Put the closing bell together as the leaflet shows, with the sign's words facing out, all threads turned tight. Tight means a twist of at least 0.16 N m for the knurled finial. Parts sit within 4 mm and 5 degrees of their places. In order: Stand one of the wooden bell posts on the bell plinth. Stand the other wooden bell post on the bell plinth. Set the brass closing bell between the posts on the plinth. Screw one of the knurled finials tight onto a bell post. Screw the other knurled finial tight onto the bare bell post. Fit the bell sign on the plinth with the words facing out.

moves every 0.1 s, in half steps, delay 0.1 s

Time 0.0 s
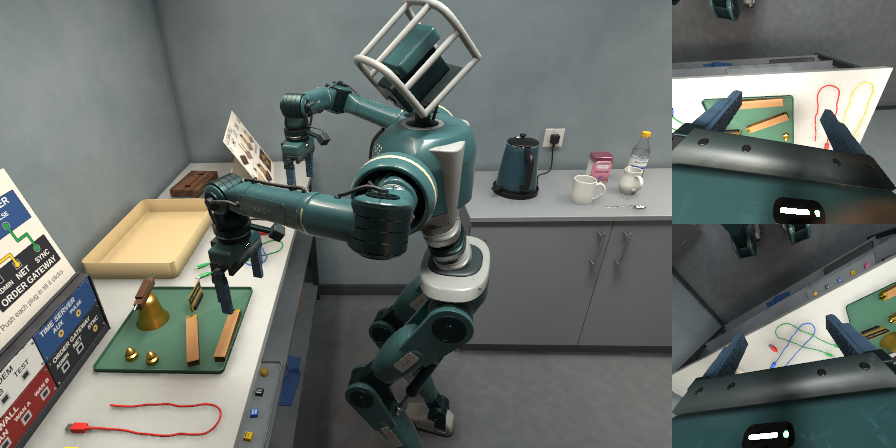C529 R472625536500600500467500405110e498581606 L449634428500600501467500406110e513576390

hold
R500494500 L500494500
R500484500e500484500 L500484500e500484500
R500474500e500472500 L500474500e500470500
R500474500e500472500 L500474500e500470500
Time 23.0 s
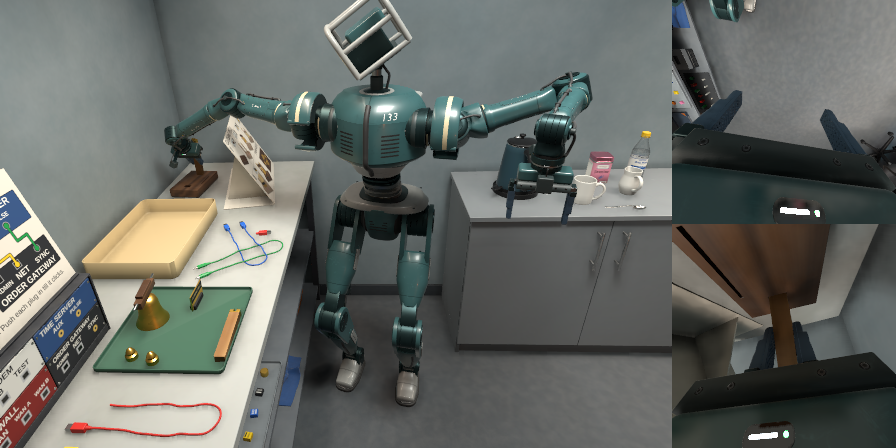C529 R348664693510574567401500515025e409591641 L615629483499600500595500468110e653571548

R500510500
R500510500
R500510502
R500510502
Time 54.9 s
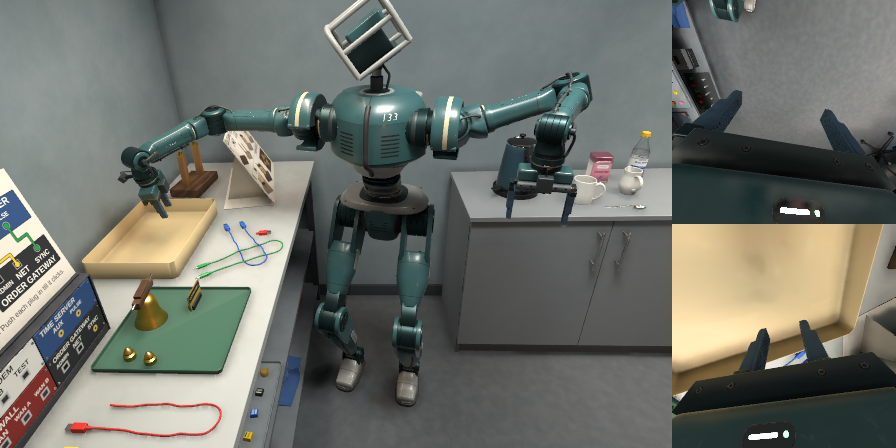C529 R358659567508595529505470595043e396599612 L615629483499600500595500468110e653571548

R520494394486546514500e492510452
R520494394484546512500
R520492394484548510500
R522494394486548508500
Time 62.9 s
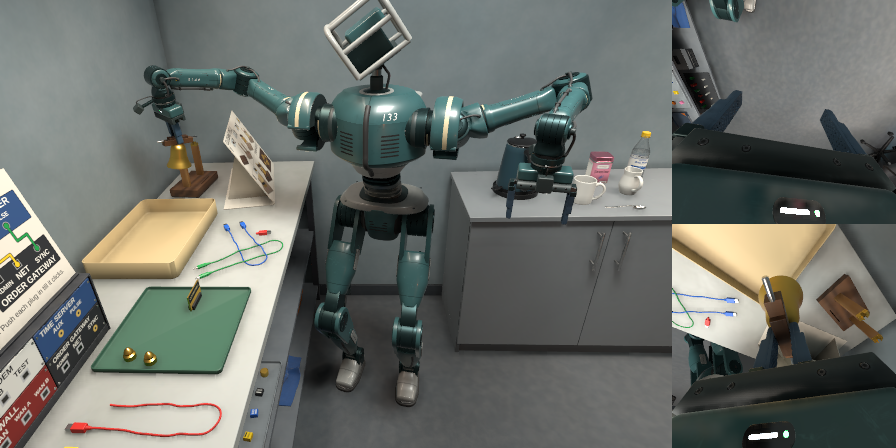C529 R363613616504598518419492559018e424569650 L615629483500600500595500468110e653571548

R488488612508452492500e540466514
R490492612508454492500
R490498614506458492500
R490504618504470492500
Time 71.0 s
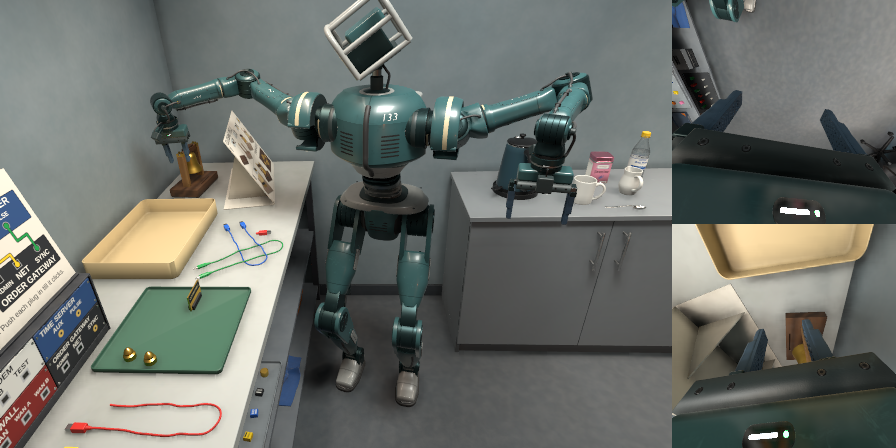C529 R355640624503598518400504493050e419578650 L615629483500600500595500468110e653571548

R522524378494490498500e468518472
R522522380496490498500e464516464
R522522386496492498500e462520460
R520518400e466524462
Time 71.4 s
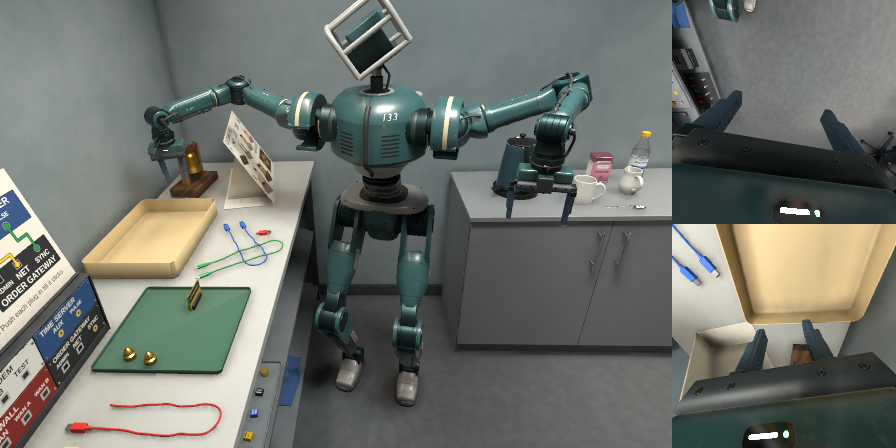C529 R360645598502599515401505486050e411582643 L615629483499600500595500468110e653571548

R516512416498498500500
R510508440
R508506462
R504504480
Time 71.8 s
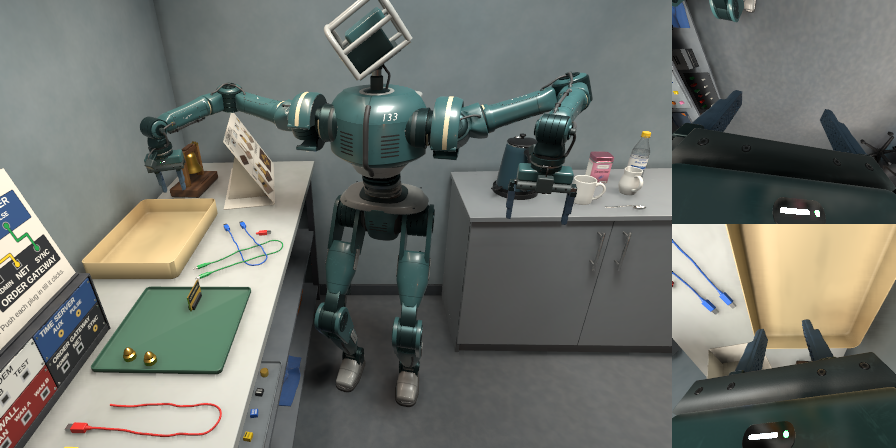C529 R362647584502599515401504485050e406585636 L615629483499600500595500468110e653571548

hold
hold
hold
hold
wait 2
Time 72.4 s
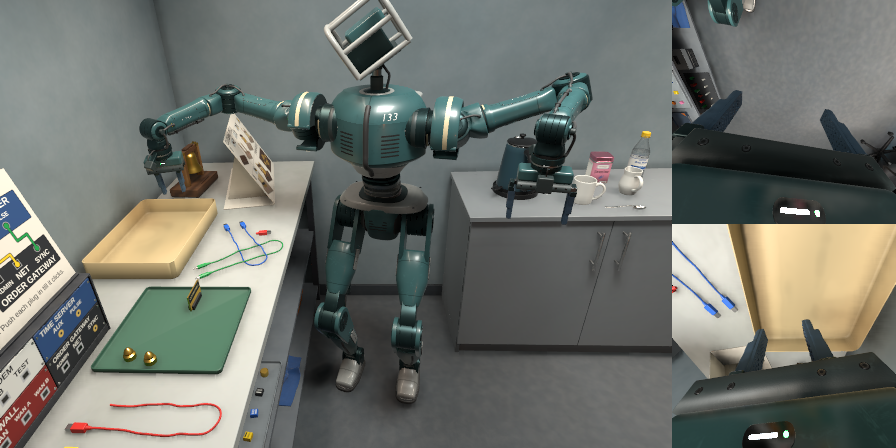C529 R362647583502599514401504485050e406586635 L615629483499600500595500468110e653571548

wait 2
B501501500
B508506500
B516512500
B520515500
B515512500
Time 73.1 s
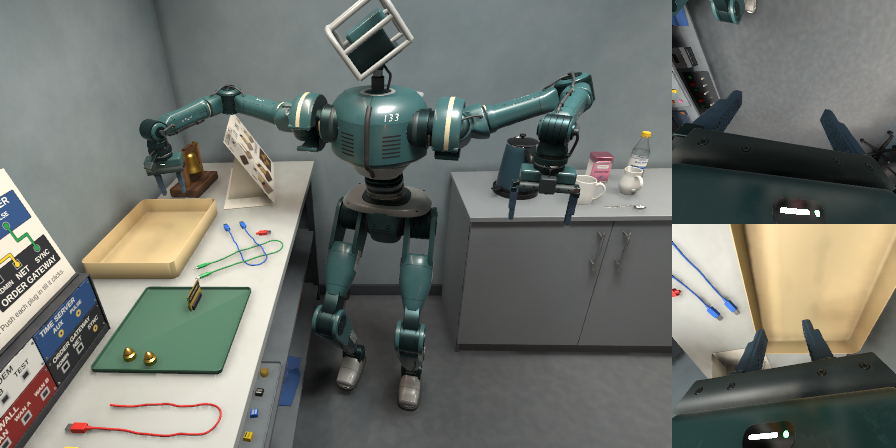C529 R364647578502599514401504485050e408586629 L617629478500600500595500468110e655571541

B509506500
B512505500
R498502502 B519508500
B521510501
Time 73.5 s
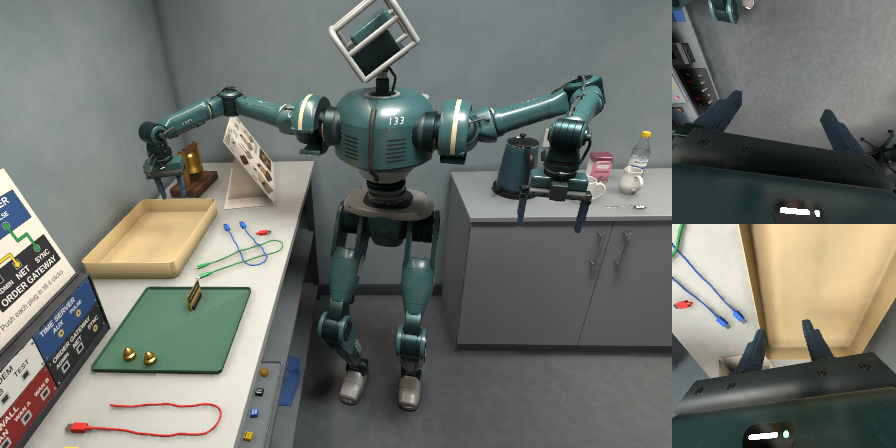C529 R365647572502599514401504485050e409586622 L618628471500600499595500468110e656571534

B513506501
B510504500
B516506500
B522508500
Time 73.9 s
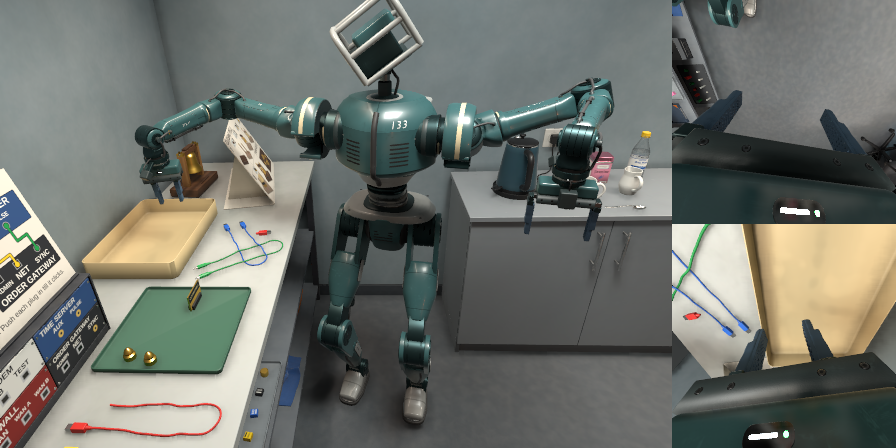C529 R366647564502599514401504485050e410586615 L619628464500600499595500468110e657571528

B518506500
B511503500
R498500508498500500500 B513503500
B520504501
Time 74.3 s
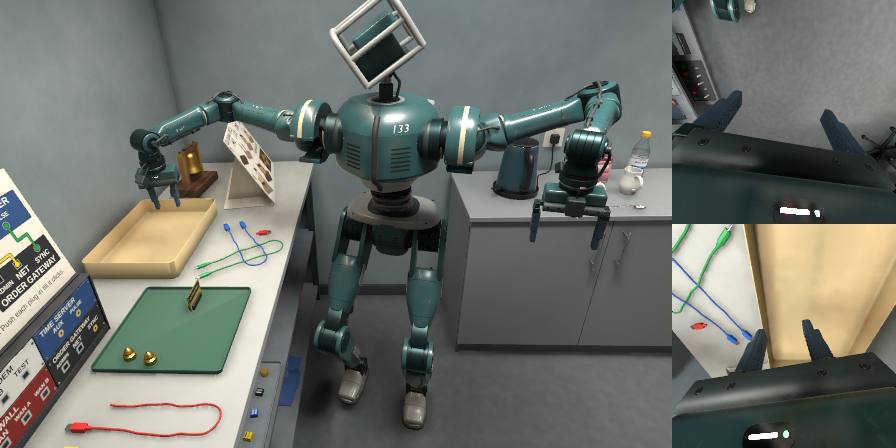C529 R366647556502599514401504485050e410586608 L619629456499600500595500468110e656571520

B522505501
B514503500
B511501500
B517500500
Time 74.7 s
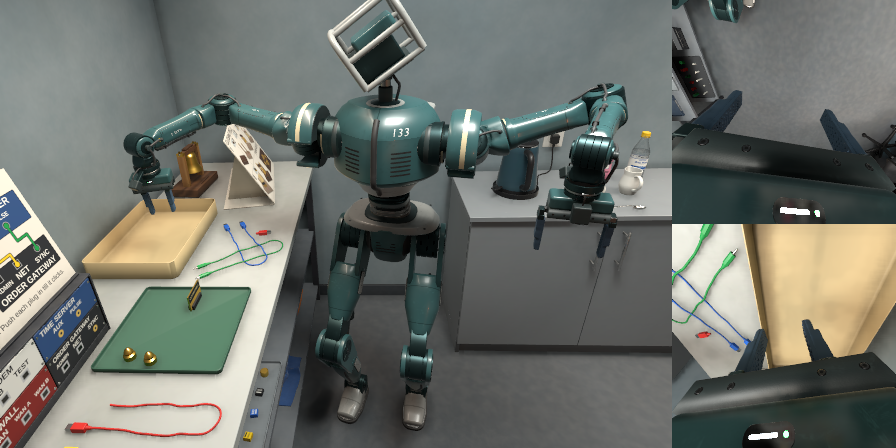C529 R365647548502599514401504485050e408586600 L618629448499600500595501469110e655571513

B523501500
B520501500
B512500500
B513498500
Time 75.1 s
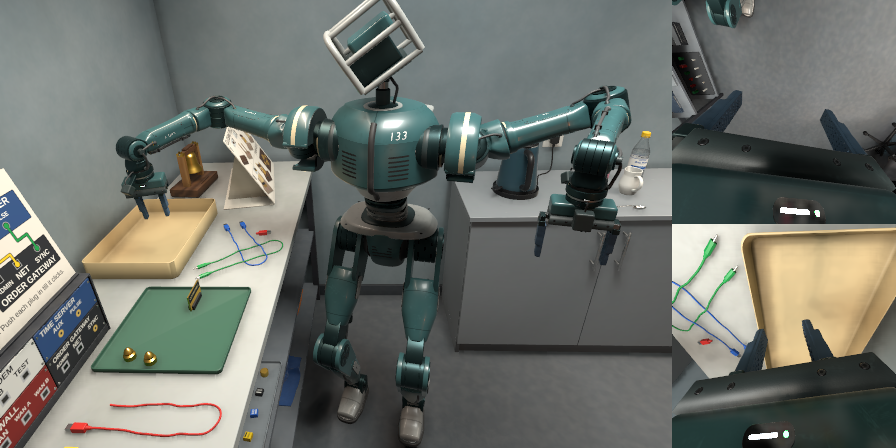C529 R363647539502599514401504485050e406586592 L616629440500600500595501469110e653571505

B521496500
B525496500
B515498500
hold
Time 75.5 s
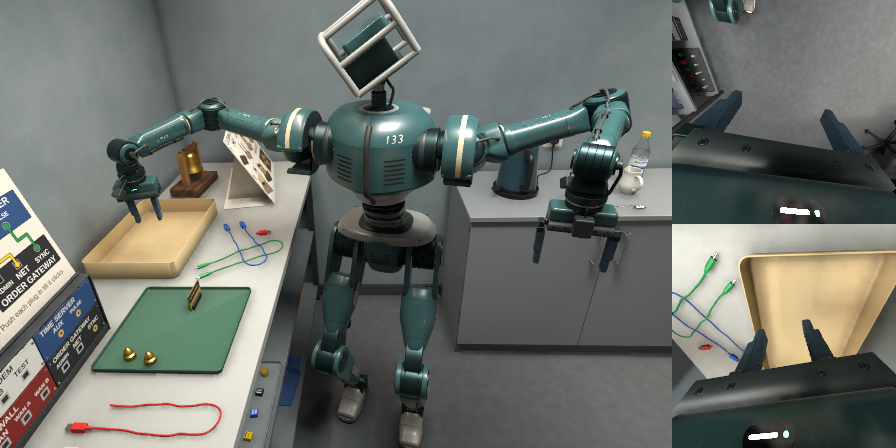C529 R358648532502599514401505485050e402586585 L611629432500600500595500469110e649571498

hold
hold
hold
hold
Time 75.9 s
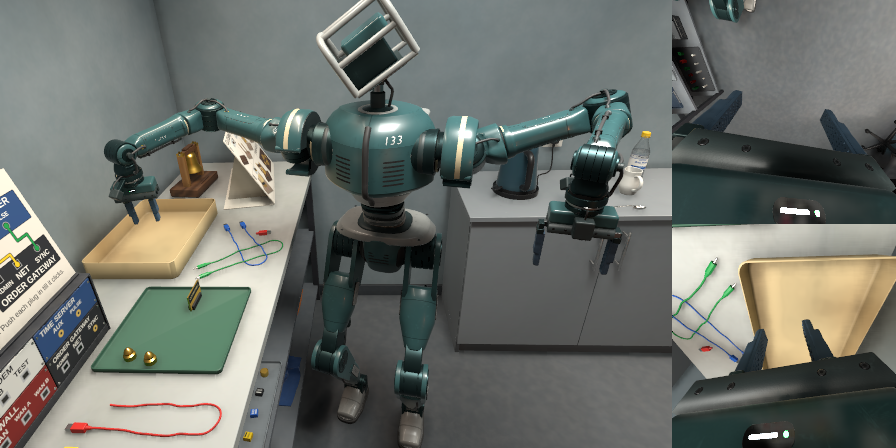C529 R359647533502599514401504485050e402586585 L612629433499600500595500469110e649571498

hold
R500502500 L500502500
R500514500e500514500 L500514500e500514500
R500526500e500526500 L500526500e500526500
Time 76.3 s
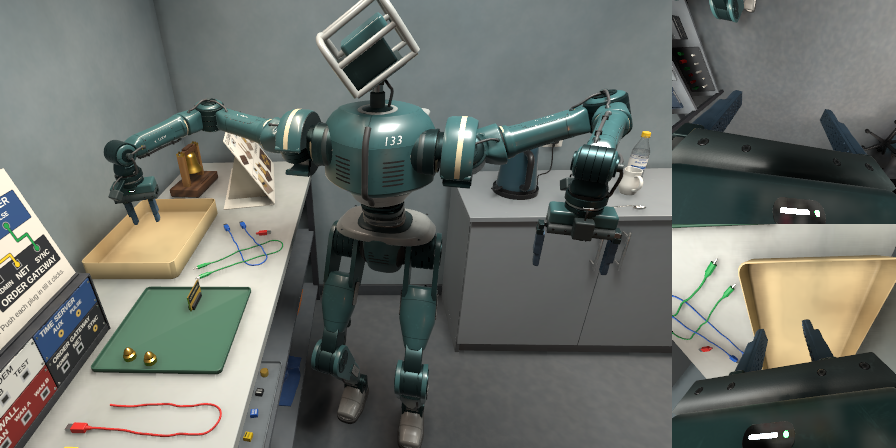C529 R359648533502599514401504485050e402587585 L612629433499600500595500469110e649572498

R500526500e500528500 L500526500e500528500
R500514500e500518500 L500514500e500516500
R500504500
hold
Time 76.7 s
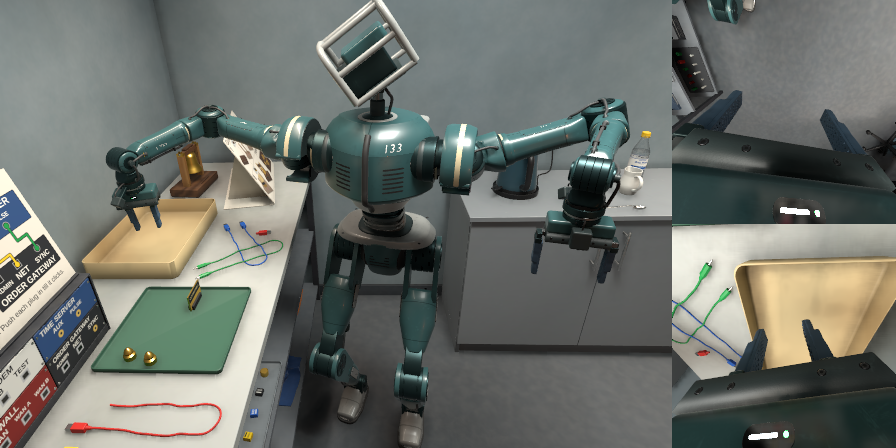C529 R359652533502599514401504485050e402591585 L612634433499600500595500469110e649576498

hold
hold
R504502480
R508502456500498500500
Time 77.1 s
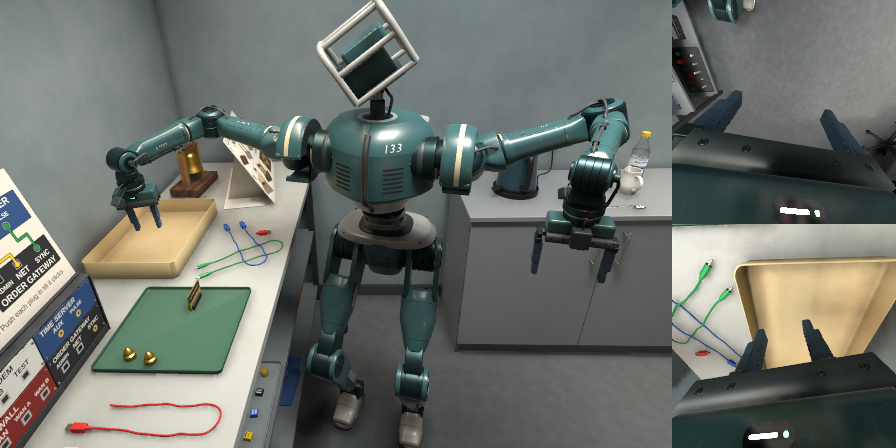C529 R359652531502599514401504485050e402591584 L612634433499600500595500469110e649576498

R512500434498496500500
R516496414496494500500
R520490396496492500500
R522488386496490498500
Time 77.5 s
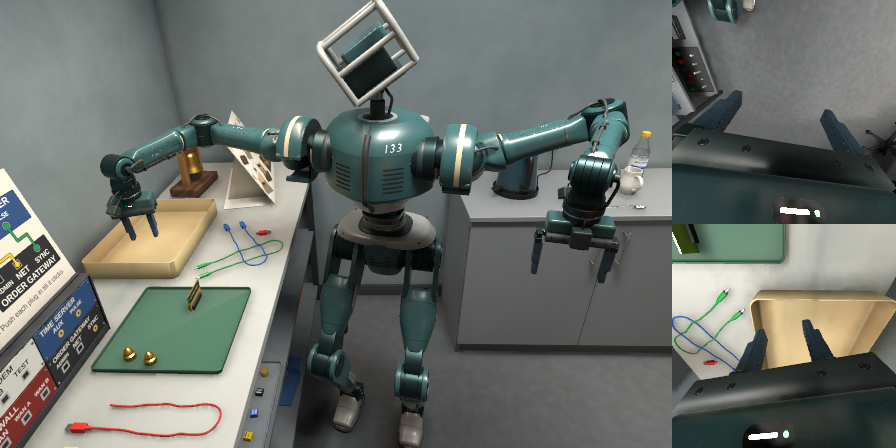C529 R362651513502599512402504480050e396597573 L612634433499600500595500469110e649576498

R522492382496490498500
R522496382494488500500
R522502380494488500500
R522508380494488500500
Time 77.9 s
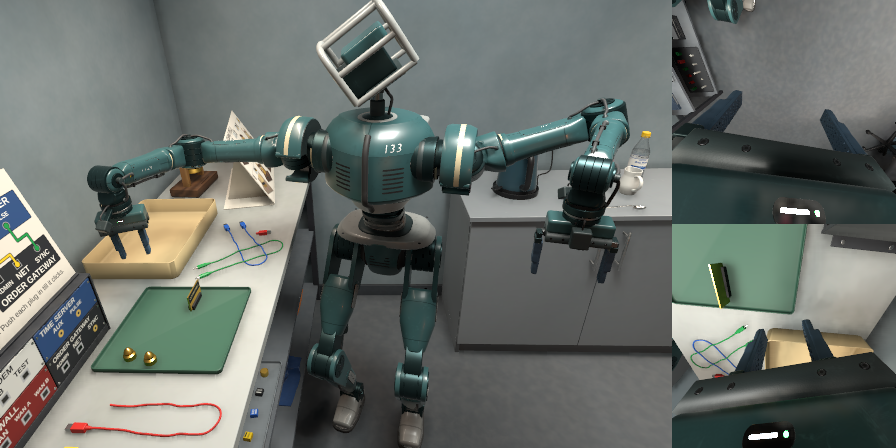C529 R367650486502600508404504472050e391607552 L612634433500600500595500469110e649576498

R522516380494488502500
R522524384494488502500
R520536386494488502500e518516400
R520546390494488502500
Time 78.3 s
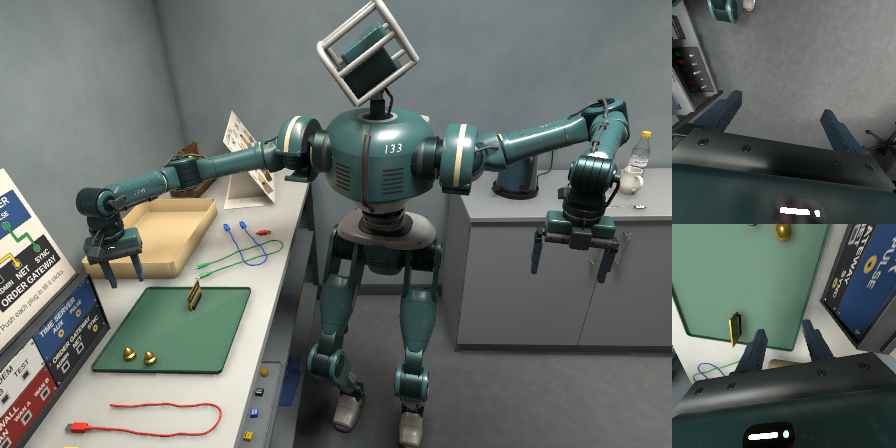C529 R372656460501600505407503463050e393612529 L612634433500600500595500469110e649576498

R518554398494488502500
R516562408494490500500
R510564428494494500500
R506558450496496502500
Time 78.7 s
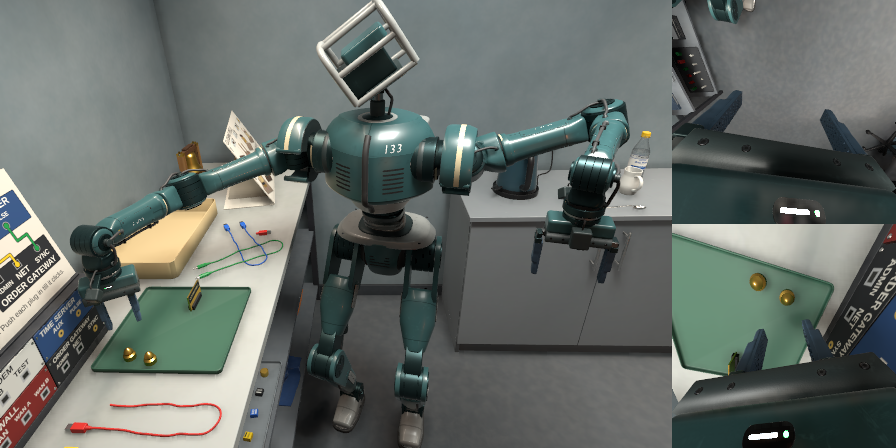C529 R375668440501600501410502457050e401616510 L612634433500600500595500469110e649576498

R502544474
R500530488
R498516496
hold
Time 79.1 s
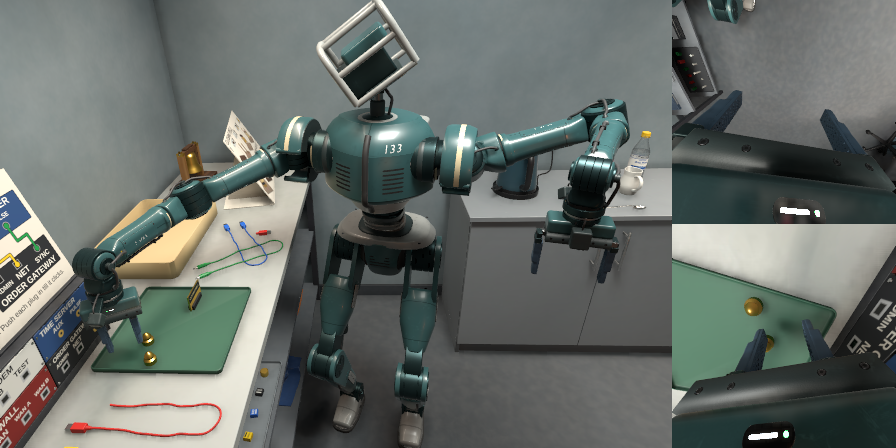C529 R376675436501600500410501456050e404618506 L612634433499600500595500469110e649576498

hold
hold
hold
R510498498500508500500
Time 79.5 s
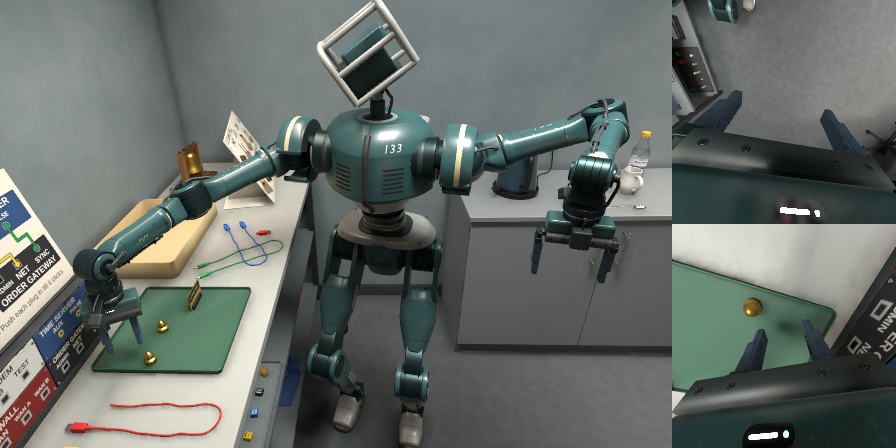C529 R376675437500600500410500456050e404618506 L612634433499600500595500469110e649576498

R520494496500518500500
R528490496500528500500
R530486496500536500500
R532486494500542500500
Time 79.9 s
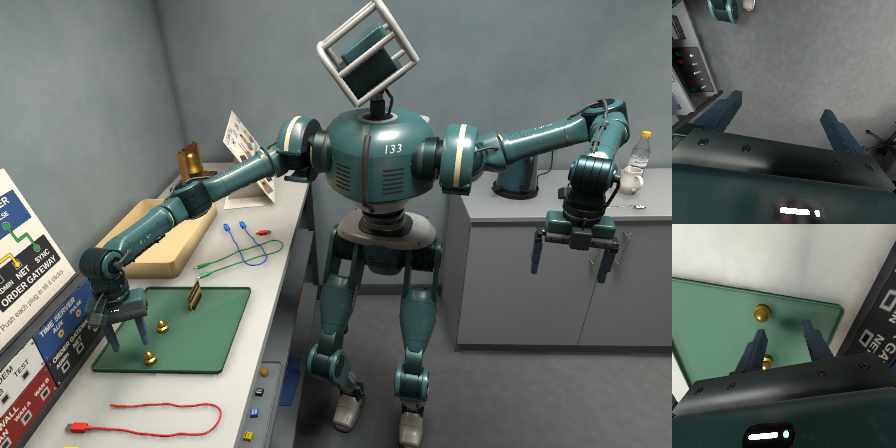C529 R381673436500600500403500474050e403619508 L612634433499600500595500469110e649576498

R534490492502544500500
R530500494502538498500
R524508496500530498500
R514516498500518500500
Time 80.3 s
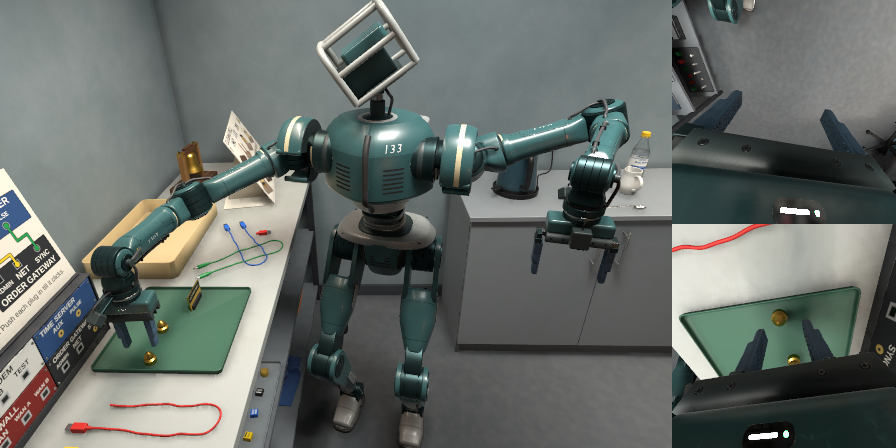C529 R388673434500600500400500503050e403620508 L612634433499600500595500469110e649576498

R506516498500508500500
R502512498
hold
hold
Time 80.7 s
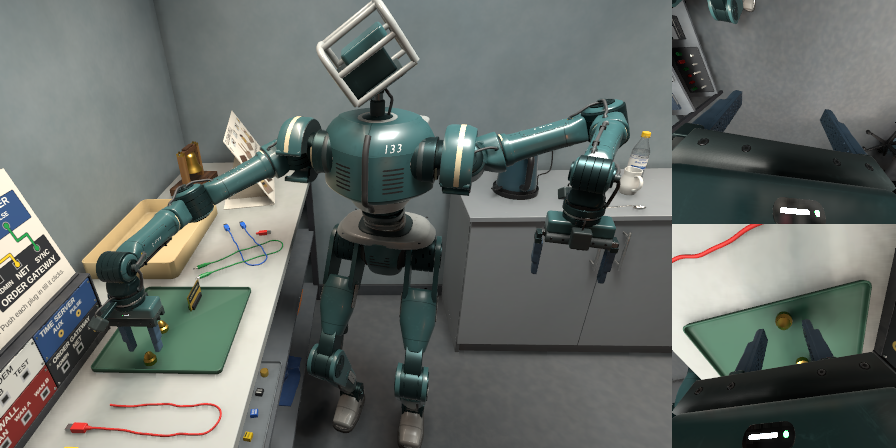C529 R388675434500600500400500507050e404621507 L612634433499600500595500469110e649576498

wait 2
R500502500
R500506500
R500510500
R500512500
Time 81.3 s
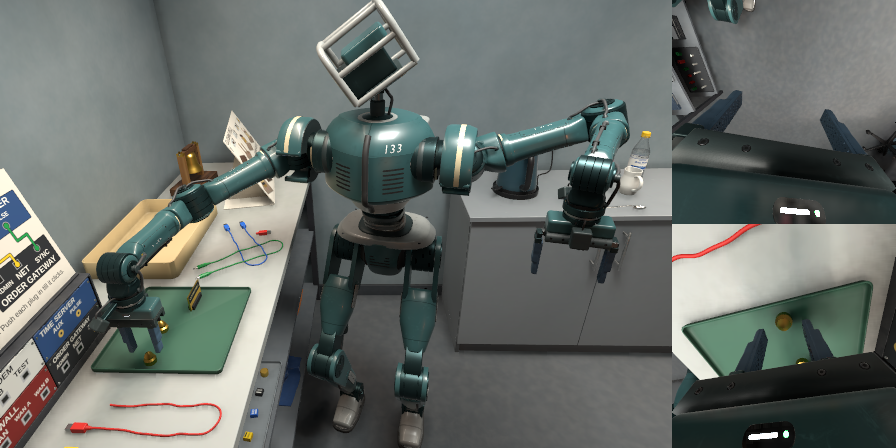C529 R388677434500600500400500506050e404622507 L612634433499600500595500469110e649576498

R500512500
R502512500
R502510500
R500510500
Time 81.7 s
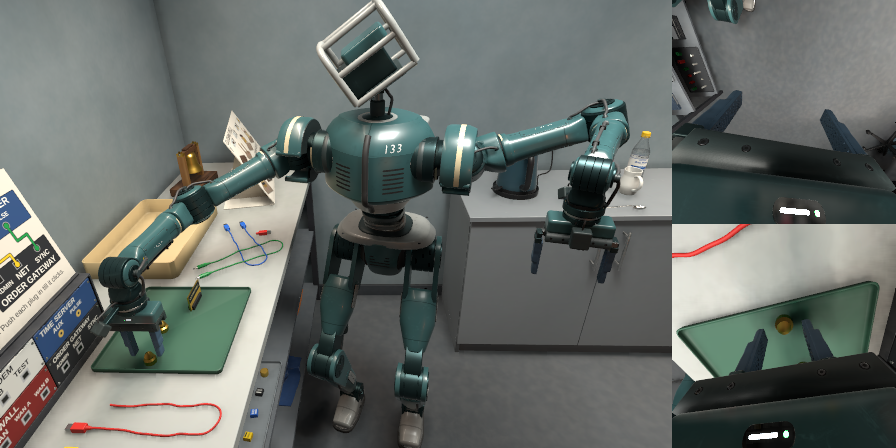C529 R389679434500600500400500506050e404623507 L612634433499600500595500469110e649576498

R498510500
R500512500
R500512500
R500510500
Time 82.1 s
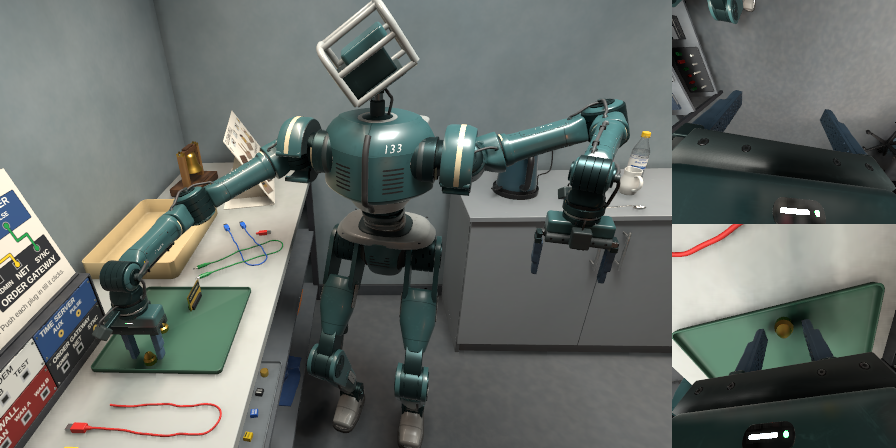C529 R388682434500600500400500506050e405623507 L612634433499600500595500469110e649576498

R500510500
R500512500
R500508500
hold
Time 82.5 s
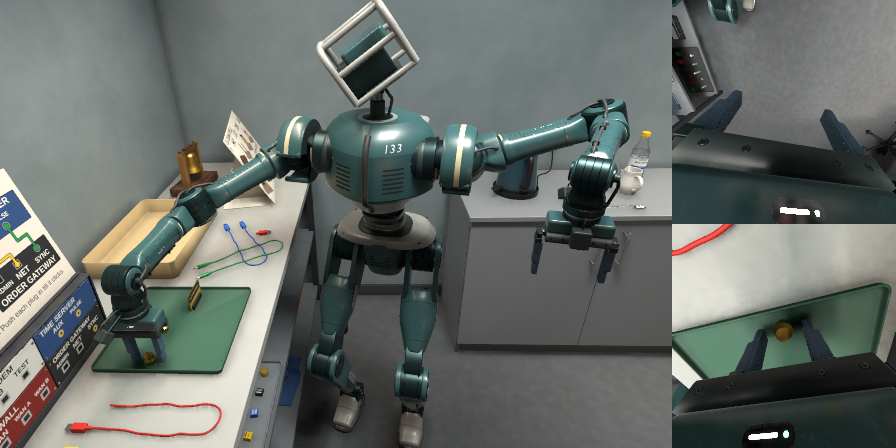C529 R388684434500600500400500506050e405624507 L612634433499600500595500469110e649576498

hold
R500500500500500502460
R500500500500500502460
R500500500500500500460
R500500500500500500460
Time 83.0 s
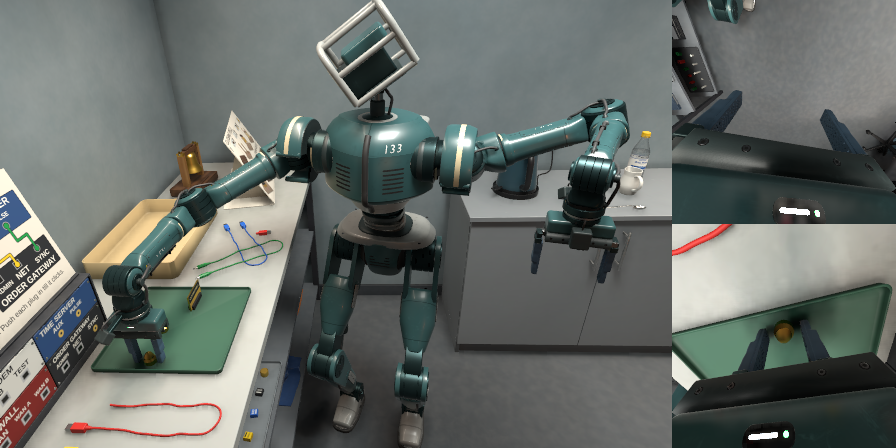C529 R389684434499600500400499506036e405624507 L612634433499600500595500469110e649576498

hold
hold
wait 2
R500480502
R498460508500502500500
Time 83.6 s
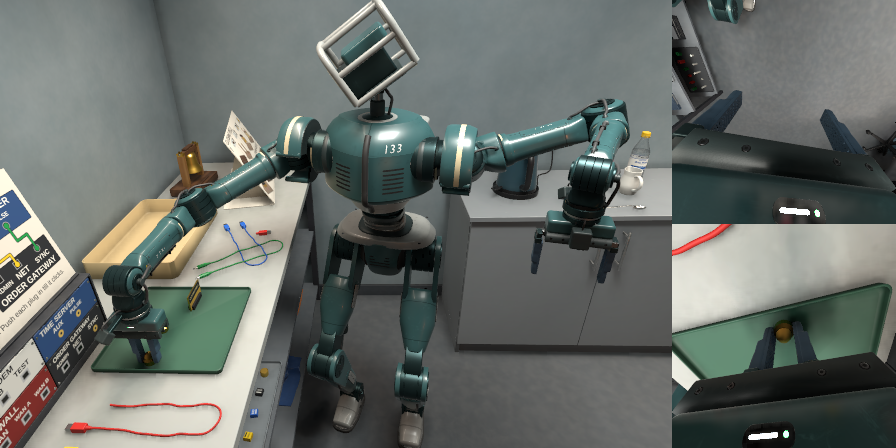C529 R389684434500600500400500506026e405624507 L612634433499600500595500469110e649576498

R490450532500510498500
R484452562500518498500
R478456588502522498500
R474460602502526500500
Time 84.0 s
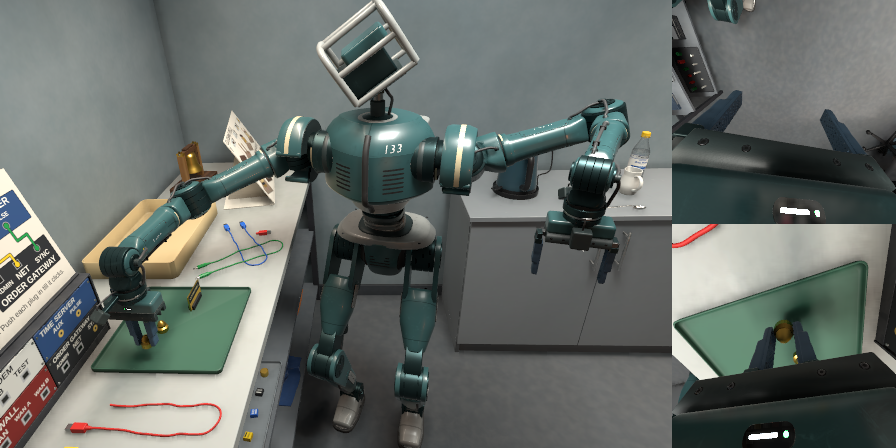C529 R386673443500600500401500516026e397620520 L612634433499600500595500469110e649576498

R472466608502526500500
R472468612502524498500
R472472612500524498500
R470474614500524498500
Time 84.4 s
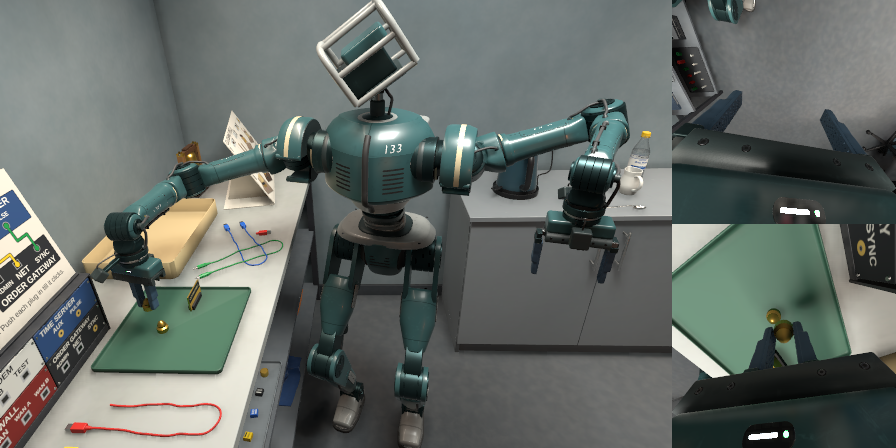C529 R380665467500600500406500534026e392614545 L612634433499600500595500469110e649576498

R470476612502522498500
R470476614502520500500
R472476612500520500500
R470476612500518500500
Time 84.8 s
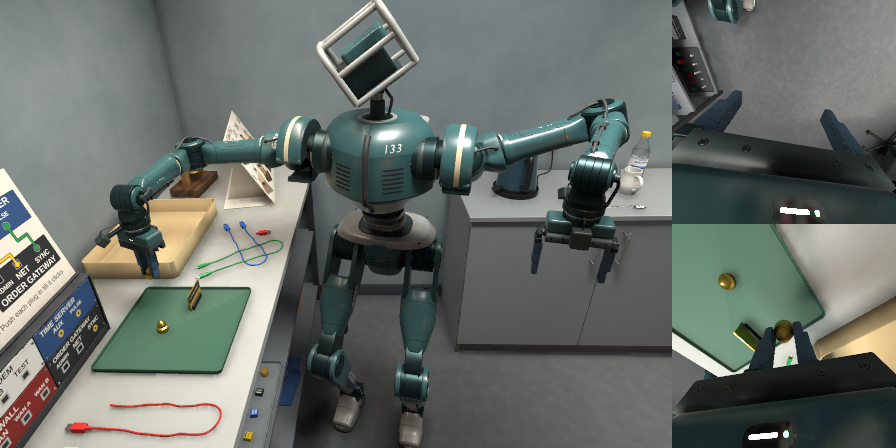C529 R374660492500600500413500549026e394600568 L612634433499600500595500469110e649576498

R470476610502516500500
R472478604502514500500
R478480588
R482482570500502500500
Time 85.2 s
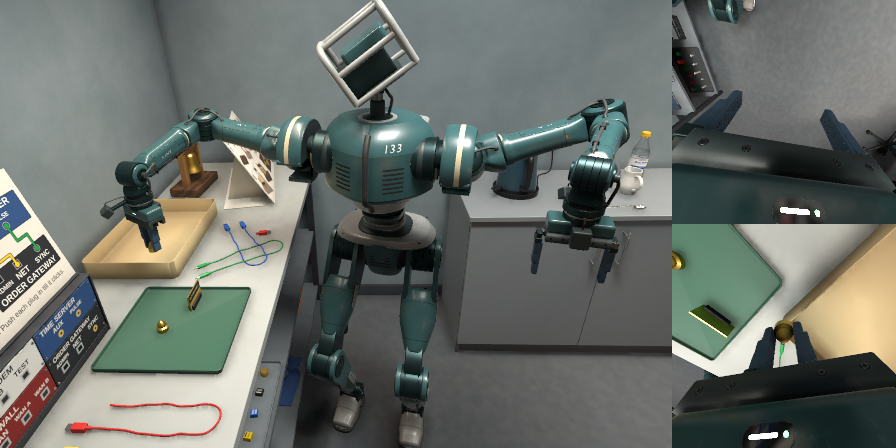C529 R368655516500600501419499558026e402586583 L612634433499600500595500469110e649576498

R488488546
R492492530
R496496514
hold
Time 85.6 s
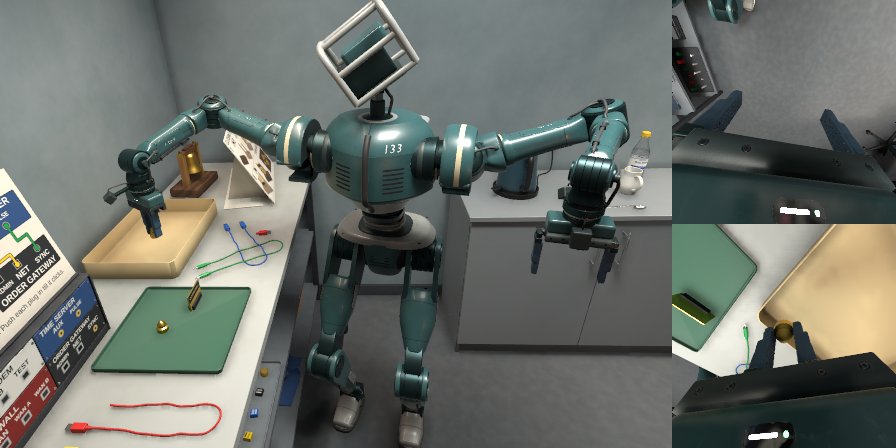C529 R366653525500600501419499559026e405583587 L612634433499600500595500469110e649576498

hold
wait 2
R500494500 L500496500
R500484500e500492502 L500486500e500484500
R500474502e500478502 L500474500e500470500
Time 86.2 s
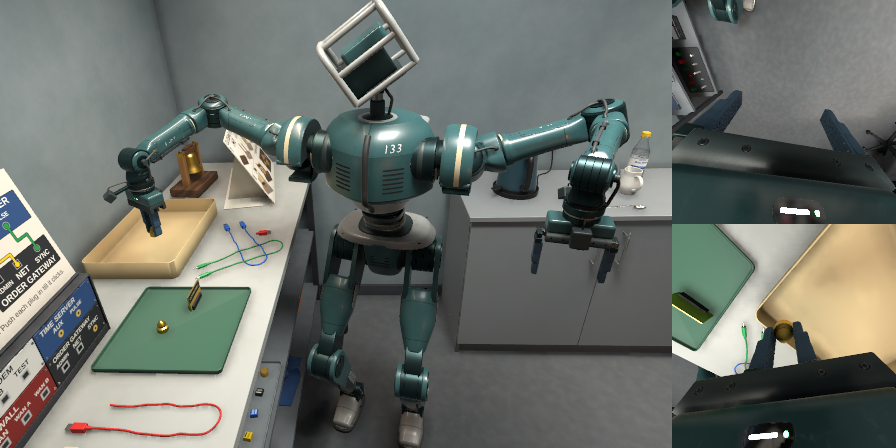C529 R366652525500600501419499559026e405582587 L612633433499600500595500469110e649575498

R500474500e500472500 L500474500e500470500
R500484500e500484500 L500486500e500484498
hold
hold
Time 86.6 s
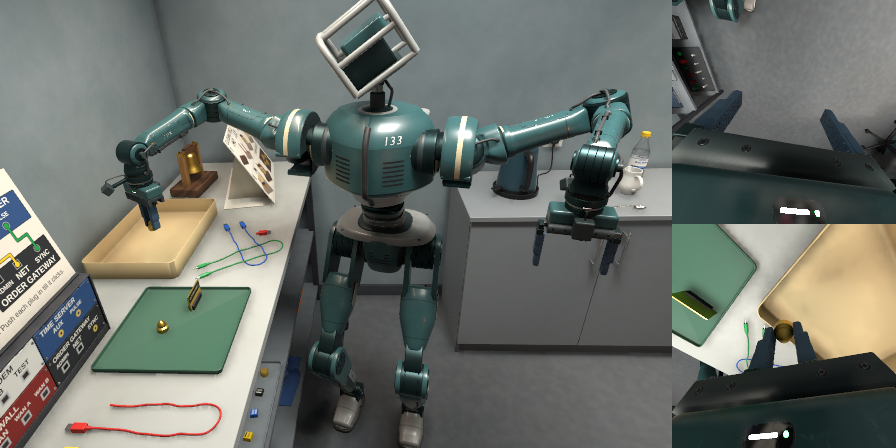C529 R366647525500600501419499559026e405579587 L612629433499600500595500469110e649571498

hold
B493500500
B480500500
B469501500
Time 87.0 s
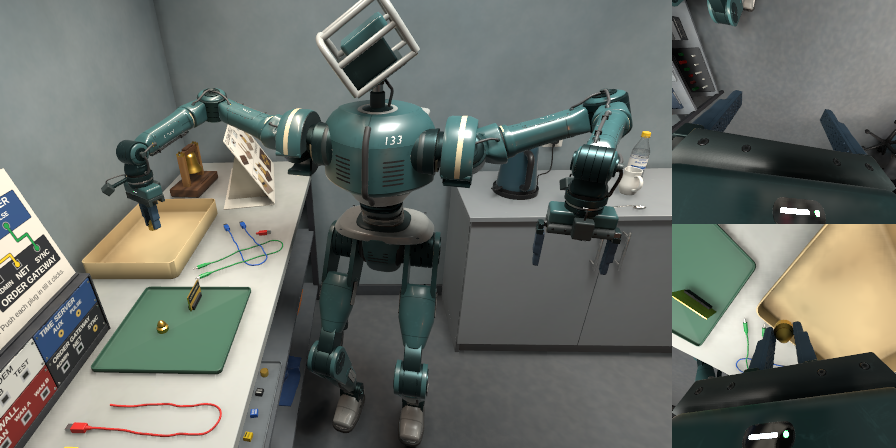C529 R367648528500600502419499559026e406579591 L613629436500600500595500469110e651571502

R502498506498502500500 B466501500
B475501500
B488500500
R498502494 B487498500
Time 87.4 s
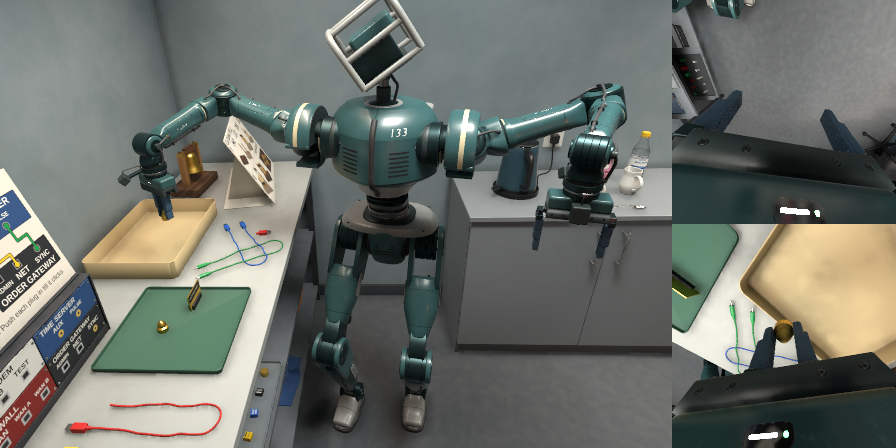C529 R371647539500600500419500559026e410579601 L617628447499600499595500469110e654571512

B476496500
B468496500
L502496506 B472496500
B485498500
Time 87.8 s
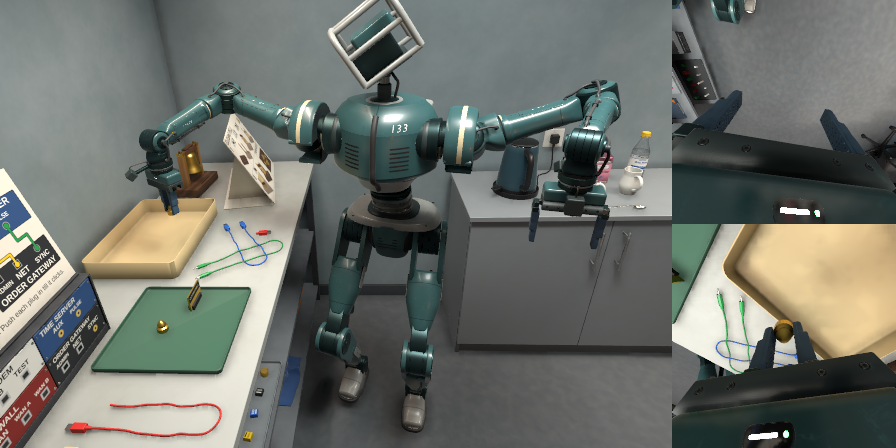C529 R373647551500600500419500559026e412579613 L619628459499600499595500469110e656571524

B489498500
B480495500
B470493500
B470493500
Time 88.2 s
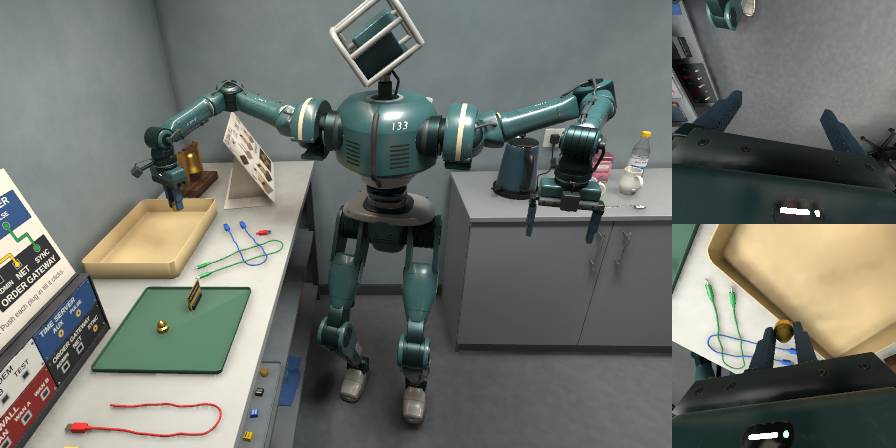C529 R374648559500600501419499559026e413579621 L620629467499600500595500469110e657571532

B482496500
B489497501
B483495501
B472491500
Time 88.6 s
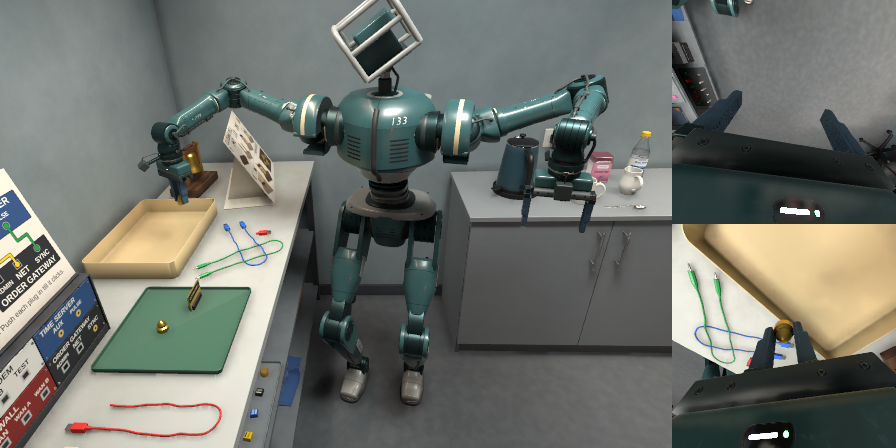C529 R374648566500600501419499559026e413579629 L620629474499600500595501469110e658571540

B469490499
B477493500
B489497500
B487495500
